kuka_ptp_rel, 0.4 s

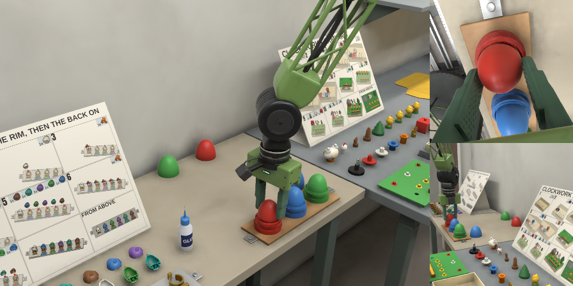R joints -13 34 120 0 26 -48, 713 145 47, 0 0 -100, 87 -50 0, 46. Torso joints 555. Base. Camera 636 1064 699, 19 -86 -47, -97 -22 1

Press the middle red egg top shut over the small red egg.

PTP_REL {A1 0.00, A2 0.27, A3 0.12, A4 0.00, A5 -0.37, A6 -0.01}
GRIP(36.1)
